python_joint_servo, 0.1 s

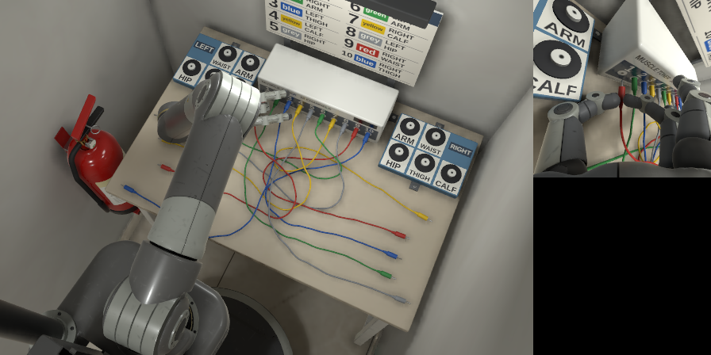R joints -8 76 31 99 79 -88 39, 678 177 49, 75 -37 -55, 8 -77 63, 4, tips 0 -16 158, 30 92 177, 0 12 161, -30 93 177. Torso joints 945. Base. Camera 61 -271 1470, 29 21 -93, 52 -85 -3
arm.servo_j([-0.139, 1.318, 0.534, 1.731, 1.372, -1.540, 0.686])
arm.gripper.move(0.004)
arm.move_thumb(0.000, -0.016, 0.158)
arm.move_index(0.030, 0.092, 0.177)
arm.move_middle(0.000, 0.012, 0.161)
arm.move_ring(-0.030, 0.093, 0.177)
torso.move(0.945)
base.move(0.000, 0.000, 0.000)

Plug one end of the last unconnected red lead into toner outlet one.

arm.servo_j([-0.134, 1.316, 0.540, 1.721, 1.375, -1.522, 0.655])
arm.gripper.move(0.000)
arm.move_thumb(0.000, -0.008, 0.154)
arm.move_index(0.030, 0.094, 0.176)
arm.move_middle(0.000, 0.000, 0.154)
arm.move_ring(-0.030, 0.094, 0.177)
